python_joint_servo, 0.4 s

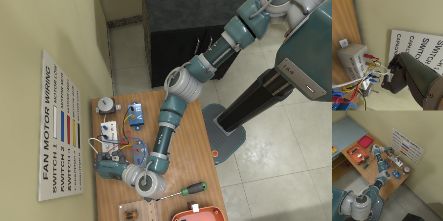R joints 47 8 -50 59 -25 -99 28, 647 -207 147, -24 -79 -56, 95 -31 3, 10, tips 18 29 107, 18 65 108, 7 43 74, -10 40 66, -21 39 60. Torso joints 822. Base. Camera 578 -34 865, -25 -22 -94, -77 64 6
arm.servo_j([0.829, 0.147, -0.865, 1.031, -0.442, -1.728, 0.488])
arm.gripper.move(0.010)
arm.move_thumb(0.018, 0.029, 0.107)
arm.move_index(0.018, 0.065, 0.108)
arm.move_middle(0.007, 0.043, 0.074)
arm.move_ring(-0.010, 0.040, 0.066)
arm.move_little(-0.021, 0.039, 0.060)
torso.move(0.822)
base.move(0.000, 0.000, 0.000)

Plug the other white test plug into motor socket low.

arm.servo_j([0.735, 0.234, -0.928, 1.462, -0.450, -1.831, 0.329])
arm.move_thumb(0.018, 0.028, 0.107)
arm.move_index(0.018, 0.064, 0.108)
arm.move_ring(-0.010, 0.041, 0.065)
arm.move_little(-0.021, 0.039, 0.059)
